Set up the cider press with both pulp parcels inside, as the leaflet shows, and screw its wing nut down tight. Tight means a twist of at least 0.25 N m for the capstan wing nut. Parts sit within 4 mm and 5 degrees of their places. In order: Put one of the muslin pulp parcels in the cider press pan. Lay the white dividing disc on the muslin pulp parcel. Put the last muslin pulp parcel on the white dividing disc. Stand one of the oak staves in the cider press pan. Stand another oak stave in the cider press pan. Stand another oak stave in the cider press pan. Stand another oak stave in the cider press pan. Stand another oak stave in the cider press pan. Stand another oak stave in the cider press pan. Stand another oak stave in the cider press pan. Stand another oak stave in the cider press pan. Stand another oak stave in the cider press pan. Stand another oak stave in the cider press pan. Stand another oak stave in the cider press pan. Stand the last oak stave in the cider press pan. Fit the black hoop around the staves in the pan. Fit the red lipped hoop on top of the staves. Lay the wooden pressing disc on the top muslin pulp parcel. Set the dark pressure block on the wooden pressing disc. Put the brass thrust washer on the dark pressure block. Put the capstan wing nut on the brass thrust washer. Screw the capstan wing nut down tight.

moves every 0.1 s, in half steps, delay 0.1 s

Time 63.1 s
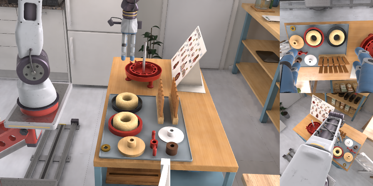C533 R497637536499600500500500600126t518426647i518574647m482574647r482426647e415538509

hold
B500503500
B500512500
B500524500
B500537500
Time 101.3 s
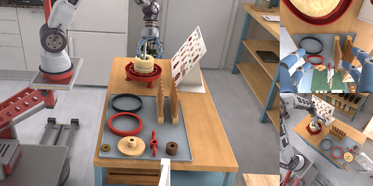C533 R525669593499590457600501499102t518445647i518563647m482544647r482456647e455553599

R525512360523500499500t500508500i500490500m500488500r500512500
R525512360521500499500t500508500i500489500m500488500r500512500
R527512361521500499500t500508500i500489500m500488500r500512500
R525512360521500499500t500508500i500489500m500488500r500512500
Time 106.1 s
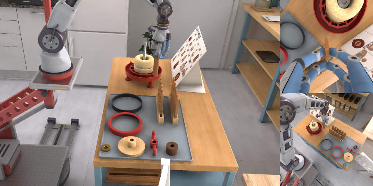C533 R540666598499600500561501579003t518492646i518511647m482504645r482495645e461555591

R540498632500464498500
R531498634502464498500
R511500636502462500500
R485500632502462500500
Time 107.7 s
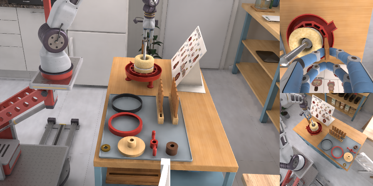C533 R524669646500600500500500600003t518492646i518511647m482504645r482495645e454554610

R504520493
R500518498
R500520500
R500524500
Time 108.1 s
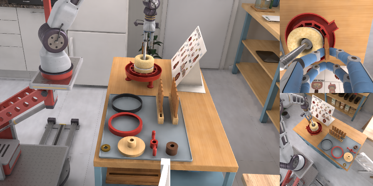C533 R524673645499600501500499600003t518492646i518511647m482504645r482495645e456556610

R500528500
R500528500
R500518500
hold
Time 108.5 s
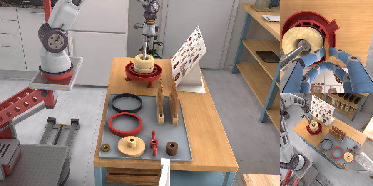C533 R524678645499600501500499600003t518492646i518511647m482504645r482495645e458557611

R500498500500500498500
R500500500
hold
hold
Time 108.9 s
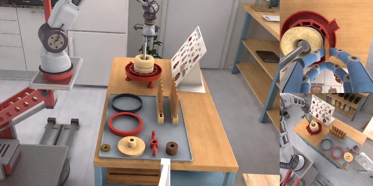C533 R524679645499600501500499600003t518492646i518511647m482504645r482495645e458557611

R500498500t500517492i500473486m500478487r500523487
Rt500501500i500499500m500499500r500501500
Rt500499500i500501500m500501500r500499500
hold
Rt500500499m500500499r500500499
R500496500t500500499i500500499r500500499
R500486500t500496500i500504500m500504500r500496500
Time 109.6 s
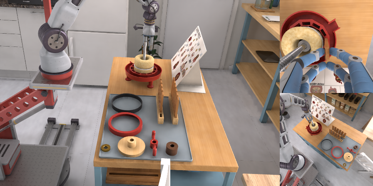C533 R524678645499600501500499600008t518489647i518513647m482507645r482493646e458557611

R500474500t500493500i500505500m500508501r500493501
R500460500i500504499m500508501r500493501
R500448498500502500500t500498500i500501499m500506501r500495501
R501422488500516500500r500497500
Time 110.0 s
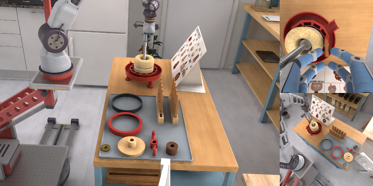C533 R524672645500600501500499600019t518483646i518518647m482514646r482486646e455555609

R505404470500532502500i500499500r500498500
R509406434500544502500m500501500
R514430401500550502500
R517464377500548502500
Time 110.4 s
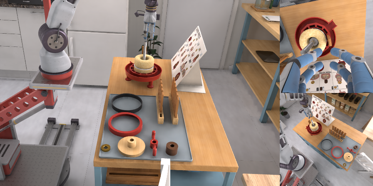C533 R525657639499600501519499598017t518484646i518517646m482516646r482484646e449550604

R520494367498544502500
R520512363498540502500
R519514361498540500500
R519514361498540500500
